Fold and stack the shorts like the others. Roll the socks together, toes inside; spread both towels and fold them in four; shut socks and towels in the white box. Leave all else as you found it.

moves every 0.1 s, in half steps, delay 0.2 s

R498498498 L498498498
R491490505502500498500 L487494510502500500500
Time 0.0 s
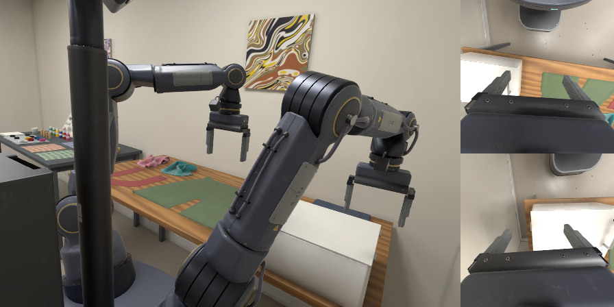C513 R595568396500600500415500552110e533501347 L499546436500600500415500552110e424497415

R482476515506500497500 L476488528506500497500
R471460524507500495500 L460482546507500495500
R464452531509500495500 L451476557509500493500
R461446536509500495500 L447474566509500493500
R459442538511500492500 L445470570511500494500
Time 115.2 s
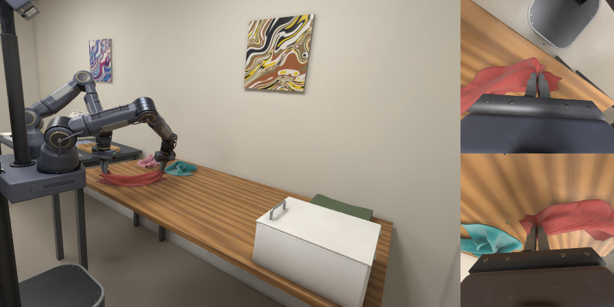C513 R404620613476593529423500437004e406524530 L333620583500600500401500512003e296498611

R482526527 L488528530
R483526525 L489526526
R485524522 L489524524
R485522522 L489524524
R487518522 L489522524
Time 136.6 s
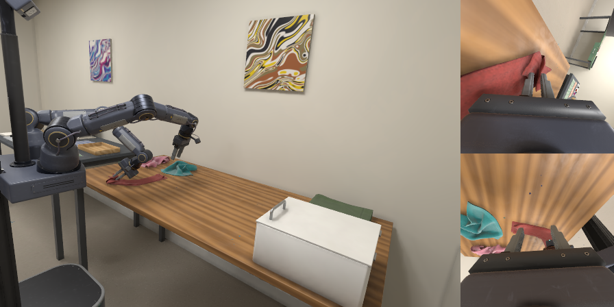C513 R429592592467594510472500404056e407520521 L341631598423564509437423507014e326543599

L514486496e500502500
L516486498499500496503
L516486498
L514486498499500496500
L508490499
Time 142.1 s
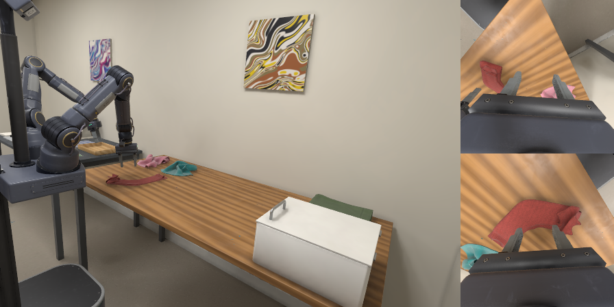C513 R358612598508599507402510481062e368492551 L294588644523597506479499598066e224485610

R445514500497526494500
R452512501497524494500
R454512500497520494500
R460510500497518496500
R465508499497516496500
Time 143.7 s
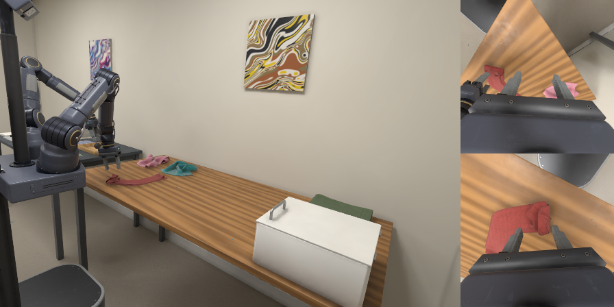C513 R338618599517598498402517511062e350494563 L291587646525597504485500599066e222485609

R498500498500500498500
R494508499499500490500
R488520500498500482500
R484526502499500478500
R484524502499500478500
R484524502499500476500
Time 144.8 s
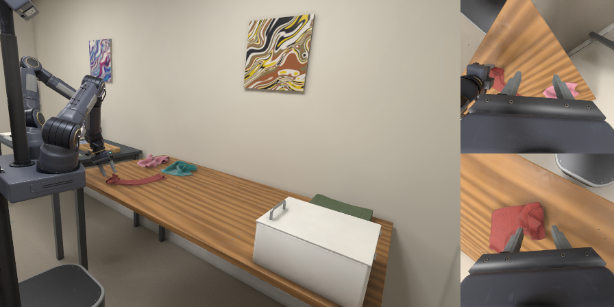C513 R333628600541591495410542510058e327504574 L291587646525597504485500599066e223485609

R506520497
R506520497500500502496
R504514497501500504500
R504506497501500508496
R503502495501500510500
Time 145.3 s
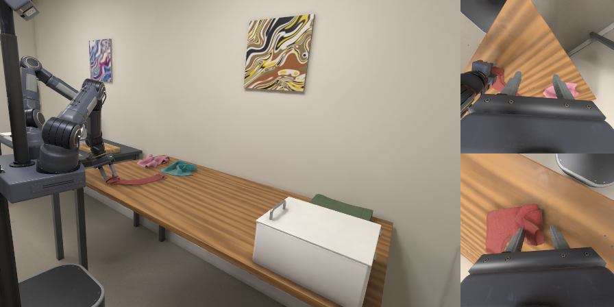C513 R334633600541591495409541510054e327507576 L291587646525597504485500599066e222485609

R503502495502500512496
R504504497502500514500
R504504497502500514496
R504504497502500512500
R504502497501500510496
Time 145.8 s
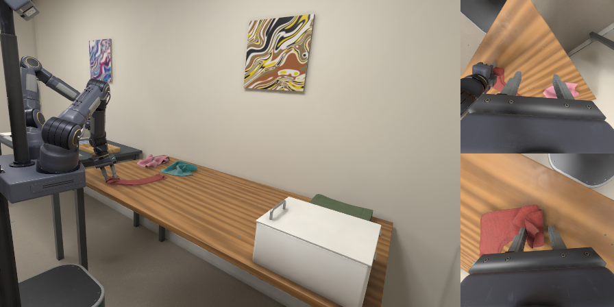C513 R335634600531595497405531511042e334506576 L291587646525597504485500599066e222485609

hold
R502500498500500502497
hold
hold
hold
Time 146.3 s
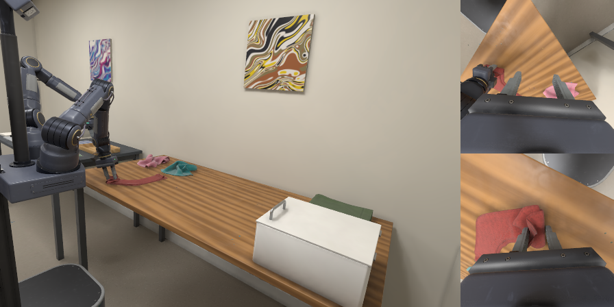C513 R336634600526596497404527511035e337506575 L291587646525597504485500599066e222485609

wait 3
R502500498500500502496
hold
R503500495
R503500495
R506500497
R506500497500500500496
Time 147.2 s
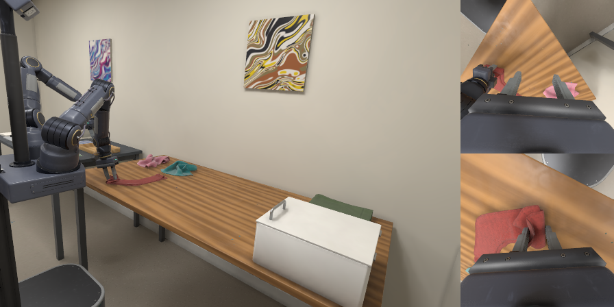C513 R336635599526597497404526511031e338506575 L291587646525597504485500599066e222485609

R506502497
R506502497500500500496
hold
R504500497502500500496
hold
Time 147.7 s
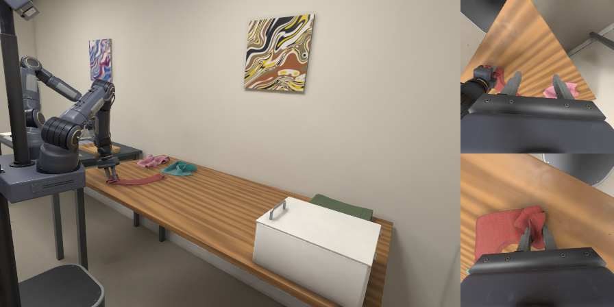C513 R337635599525597497404526511023e339506575 L291587646525597504485500599066e222485609

R502498498500500500496
hold
R500500498500500500496
hold
R500500498500500500497
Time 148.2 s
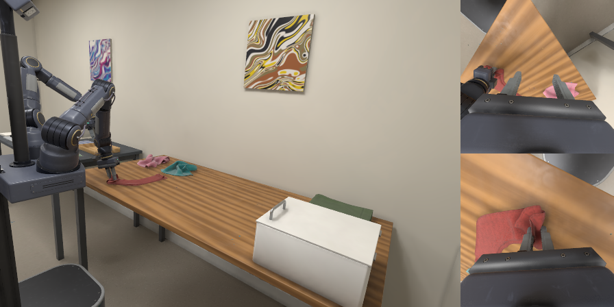C513 R337635599526597497404526511012e339506575 L291587646525597504485500599066e222485609

hold
R502498498500500500497
hold
hold
R499500496
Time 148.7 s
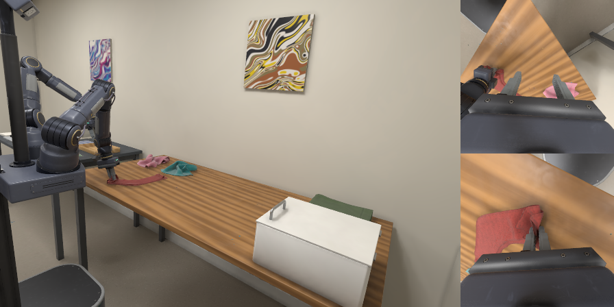C513 R337635599526597497404526511007e339506575 L291587646525597504485500599066e222485609

R499498496500500502500
R504494497502500512500
R506488497504500526500
R506486497504500532500
R505484495502500532500
R506484497502500532500
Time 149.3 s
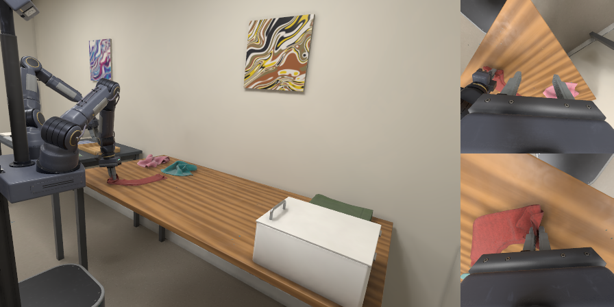C513 R338633599511599499401511511007e351505572 L291587646525597504485500599066e222485609

R506484497504502532500
R508488497504502530500
R508492497504500528500
R512492498504500530500
R514492496503500534500
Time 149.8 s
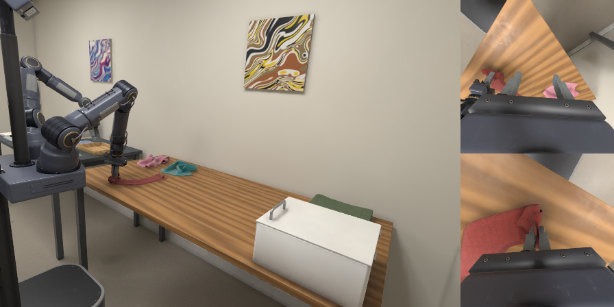C513 R340630599485599502402484512007e375508561 L291587646526597504485500599066e222485609

R516492496503500536500
R514490496505500536500
R512490496504500532500
R510492497504500528500
R508498499504500526500
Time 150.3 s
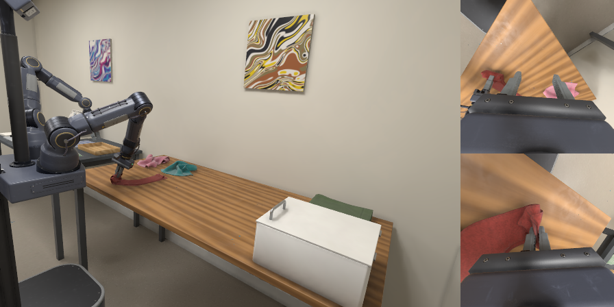C513 R344628598456590505411456510007e398522546 L291587646525597504485500599066e222485609

R510504497504500526500
R512508496502500530500e544580452
R514508496503500534500
R516508496503500536500
R516506498505500536500
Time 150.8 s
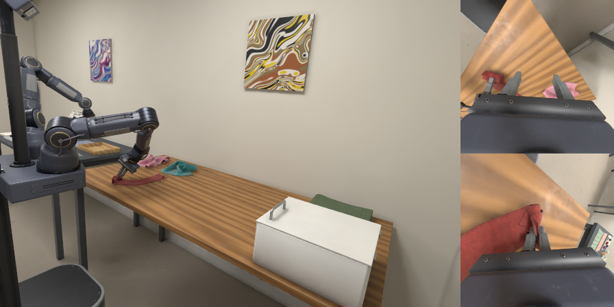C513 R346629598435576507425435509007e408540534 L291587646525597504485500599066e222485609

R512506498504500532500
R510504497504500526500
R506502497502500514500
hold
hold
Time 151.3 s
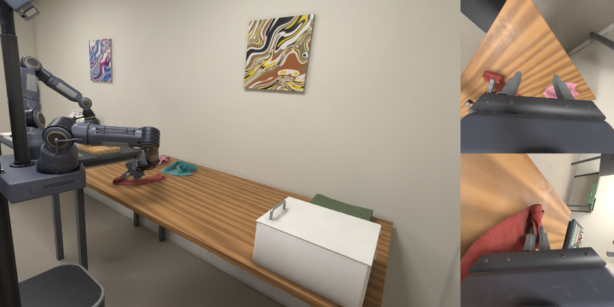C513 R350631598419557510443418506007e412556527 L292587646525597504485500599066e222485609

hold
hold
R496496499500500500514
R494494499
R496494499
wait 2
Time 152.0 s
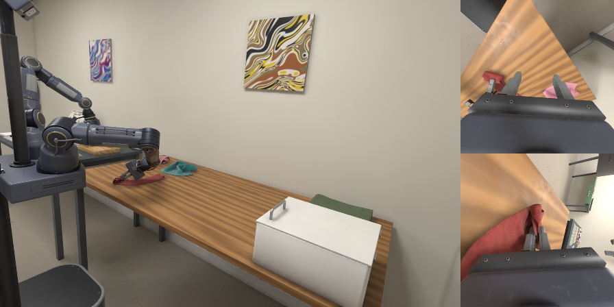C513 R349630598419557510443418506007e412555527 L292587646525597504485500599066e222485609

R500498498
R508492497500500498500
R516486498499500496500
R520484497499500496500
R520484497499500496503
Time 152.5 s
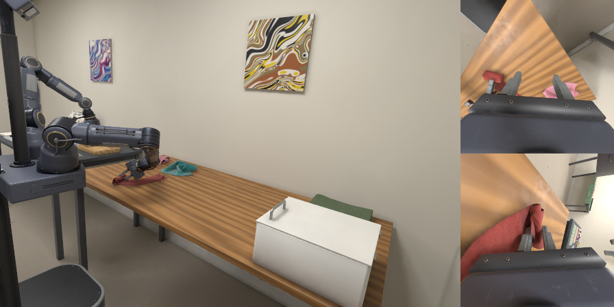C513 R350629598419558510442419507021e412553526 L292587646525597504485500599066e222485609

R520484495499500494500
R518484496499500492509
R508480497499500482500
R498474498498500472505
R492470499497500466500
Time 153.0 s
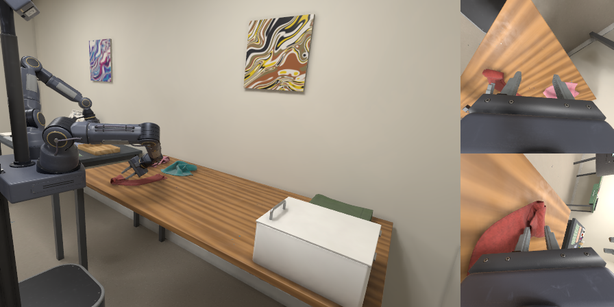C513 R355625597423563509438422507030e412546526 L292587646525597504485500599066e222485609

R490470499495500464506
R492472499495500464500
R492472501497500466500
R492482499498500470500
R492494499496500474505
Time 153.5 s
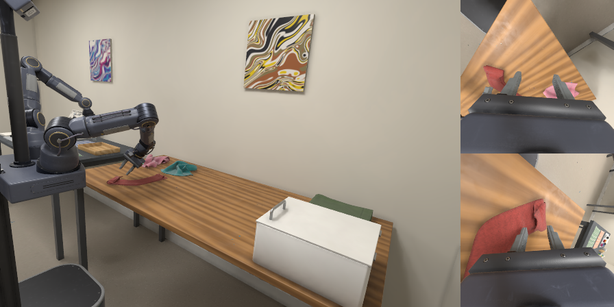C513 R354618597445583507417445510041e404523533 L292587646525597504485500599066e222485609

R490500499496500472500e461456538
R488500500498500468505e451452543
R486500498497500464500
R488500500497500462504
R488500500496500460500
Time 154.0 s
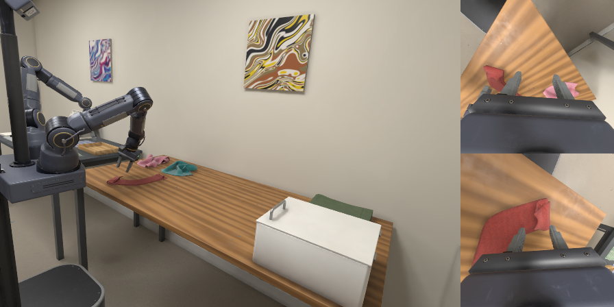C513 R351617598469595504406469511051e392509543 L292587646525597504485500599066e222485609

R488498500494500460503
R488498500495500462500
R488498500495500466500
R490496497498500470500
R492496499499500476500
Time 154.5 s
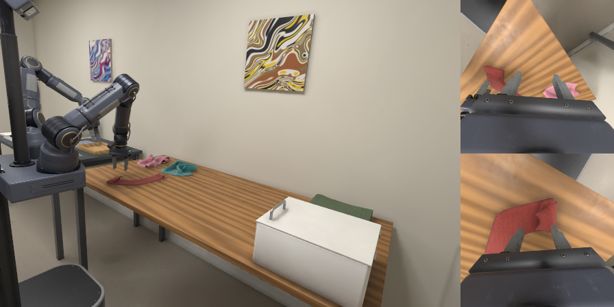C513 R348617598503600500401503512058e371498556 L291587646525597504485500599066e222485609

R496498499498500486500
R500498498499500494503
hold
hold
hold
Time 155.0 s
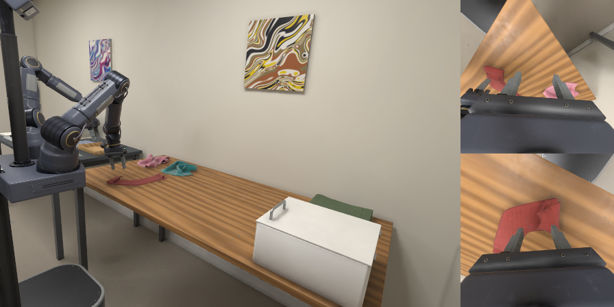C513 R346617598518598498402518511058e363496560 L291587646525597504485500599066e223485609

hold
hold
R484510498499500494500
R467522498498500486500
R458528500498500482500
R460526500499500480503
